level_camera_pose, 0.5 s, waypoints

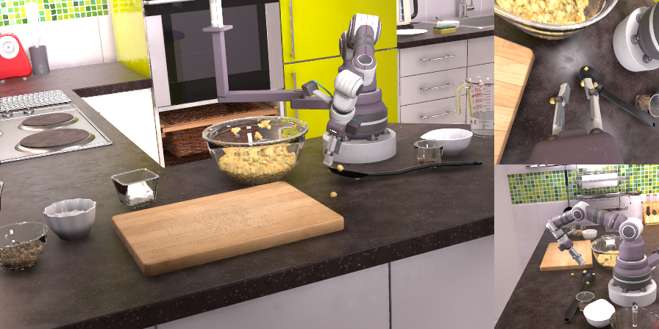R 143 402 1350, -12 83 54, 54 -41 74, 26. Camera 480, -2 29 96, 100 7 0
R536601588488583554554459574026

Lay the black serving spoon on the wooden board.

R535601586498582557546450574026
